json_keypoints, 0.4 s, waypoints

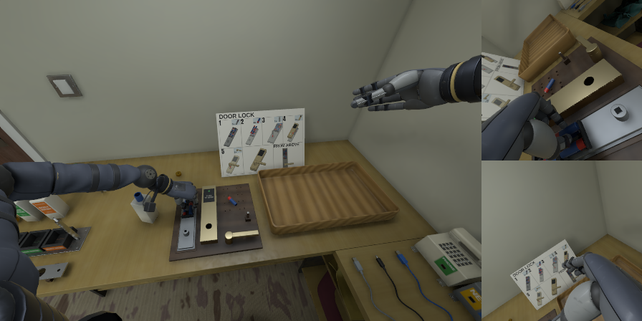R 583 -125 1298, 13 84 -52, 95 -26 -19, 96, tips 15 -12 123, 21 106 124, 4 106 125, -13 107 122, -28 104 102. L 486 321 848, 5 1 -100, -46 89 -1, 1, tips 15 -35 124, 16 -59 126, 7 -45 63, -10 -43 56, -22 -42 51. Camera 131 22 1470, 72 19 -67, 26 -97 0
{"right": {"points": [567.1, -226.2, 1361.3, 527.7, -110.0, 1309.1, 637.6, -140.4, 1287.6], "thumb": [14.9, -12.0, 123.1], "index": [21.1, 105.6, 124.2], "middle": [3.9, 106.3, 125.3], "ring": [-12.6, 106.7, 121.6], "little": [-28.1, 104.3, 102.2]}, "left": {"points": [480.2, 319.6, 968.1, 481.4, 330.8, 848.2, 491.2, 312.0, 848.4], "thumb": [15.1, -35.4, 124.2], "index": [16.3, -58.5, 125.7], "middle": [6.8, -44.6, 62.7], "ring": [-10.0, -43.4, 55.6], "little": [-21.8, -42.0, 51.2]}}

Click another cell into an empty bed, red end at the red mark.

{"right": {"points": [567.1, -226.0, 1361.3, 527.7, -109.8, 1309.1, 637.6, -140.2, 1287.6]}, "left": {"points": [480.7, 319.6, 967.1, 481.4, 331.8, 847.1, 492.3, 310.8, 847.4], "thumb": [15.4, -33.1, 124.3], "index": [16.7, -61.1, 126.1], "middle": [6.8, -44.6, 62.6], "ring": [-10.1, -43.7, 55.4], "little": [-21.2, -41.1, 51.8]}}
